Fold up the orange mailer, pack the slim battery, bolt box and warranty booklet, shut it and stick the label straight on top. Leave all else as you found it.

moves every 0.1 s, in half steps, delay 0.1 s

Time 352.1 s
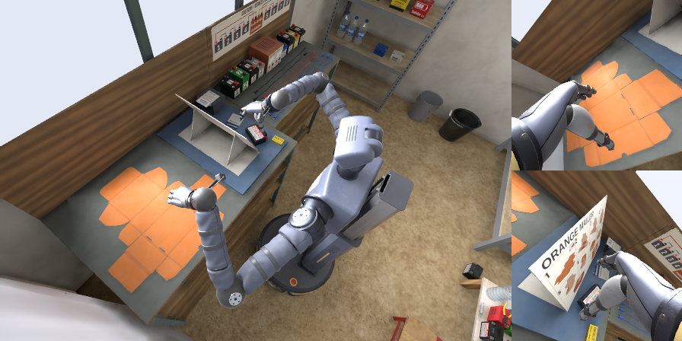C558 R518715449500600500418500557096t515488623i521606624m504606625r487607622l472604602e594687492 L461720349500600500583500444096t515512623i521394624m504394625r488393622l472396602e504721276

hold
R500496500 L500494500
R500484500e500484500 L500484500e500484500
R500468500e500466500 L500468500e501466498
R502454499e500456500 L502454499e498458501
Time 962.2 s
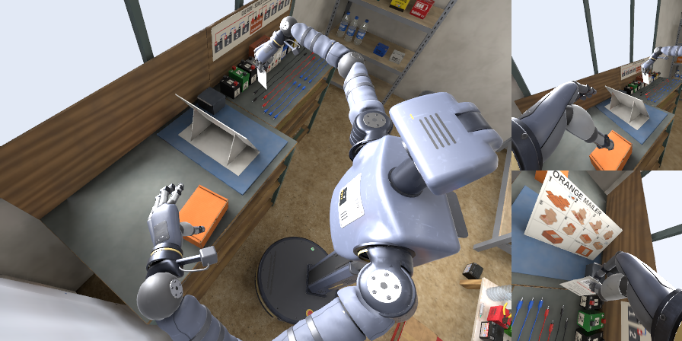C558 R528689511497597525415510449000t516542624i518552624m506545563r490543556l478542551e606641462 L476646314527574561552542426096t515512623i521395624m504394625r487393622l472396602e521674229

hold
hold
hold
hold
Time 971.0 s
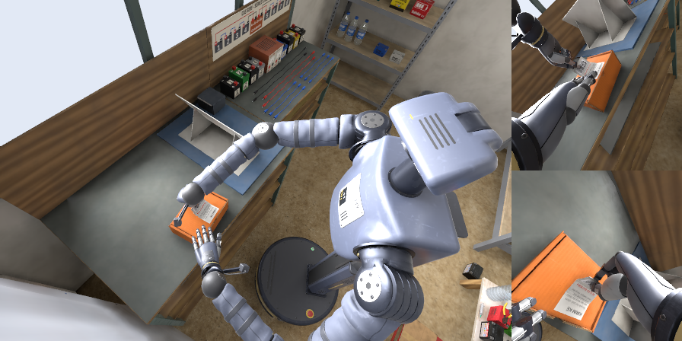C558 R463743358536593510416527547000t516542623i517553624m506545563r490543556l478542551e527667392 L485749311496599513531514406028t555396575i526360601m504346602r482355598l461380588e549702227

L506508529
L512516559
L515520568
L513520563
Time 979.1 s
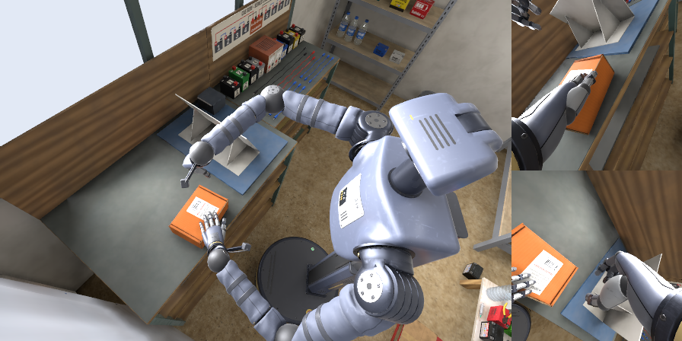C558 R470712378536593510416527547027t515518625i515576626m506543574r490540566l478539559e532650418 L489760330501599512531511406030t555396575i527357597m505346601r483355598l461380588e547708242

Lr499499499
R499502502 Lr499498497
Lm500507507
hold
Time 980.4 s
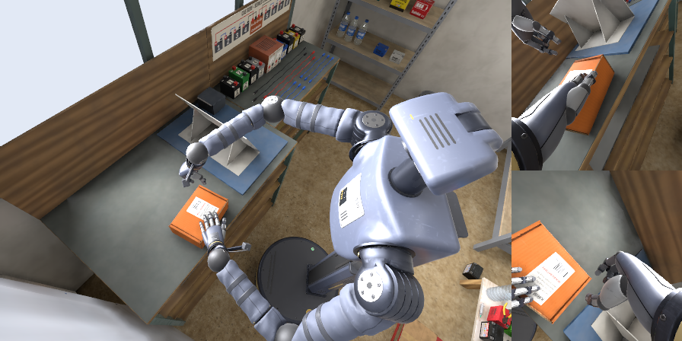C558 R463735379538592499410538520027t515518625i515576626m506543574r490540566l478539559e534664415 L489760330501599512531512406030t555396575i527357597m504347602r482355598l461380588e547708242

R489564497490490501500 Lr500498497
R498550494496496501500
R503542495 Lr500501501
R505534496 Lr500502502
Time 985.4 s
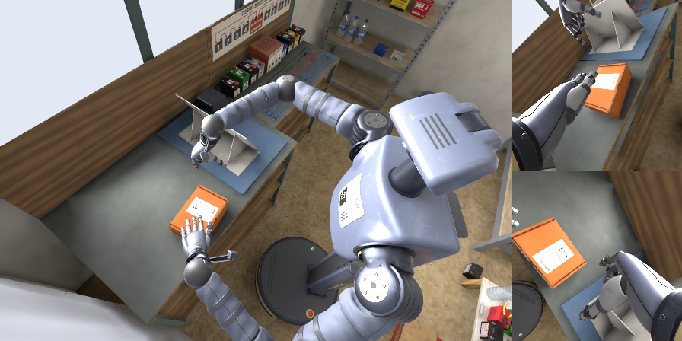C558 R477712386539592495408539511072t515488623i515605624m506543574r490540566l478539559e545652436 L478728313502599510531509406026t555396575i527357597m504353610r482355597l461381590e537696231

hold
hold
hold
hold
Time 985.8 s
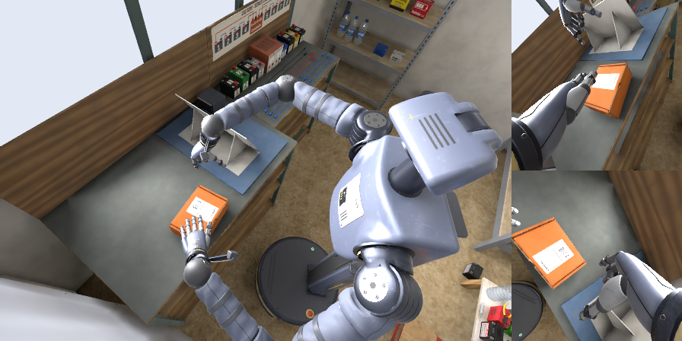C558 R477712386539592495408539511072t515488623i515605624m506543574r490540566l478539559e545652436 L478728314502599510531509406028t555396575i527357597m504350606r482355597l460379588e537696231

hold
hold
hold
hold
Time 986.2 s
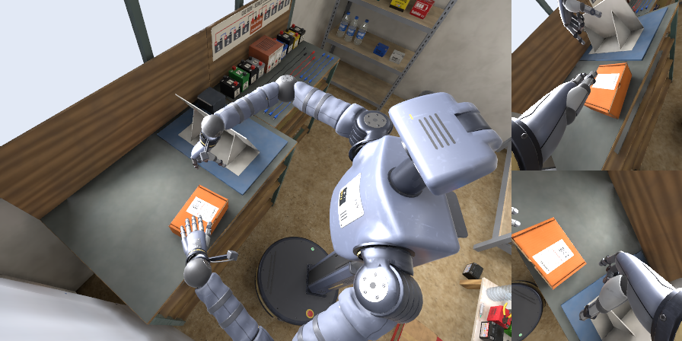C558 R477712386539592495408539511072t515488623i515605624m506543574r490540566l478539559e545652436 L477728314502599510531509406028t555396575i527357597m504350606r482355597l460379588e537696231

hold
hold
hold
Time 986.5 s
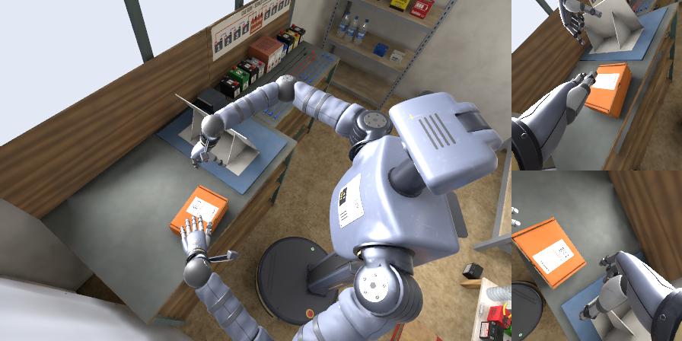C558 R477712386539592495408539511072t515488623i515605624m506543574r490540566l478539559e545652436 L477728314502599510531509406028t555396575i527357597m504350606r482355597l460379588e537696231

hold
hold
hold
hold
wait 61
done
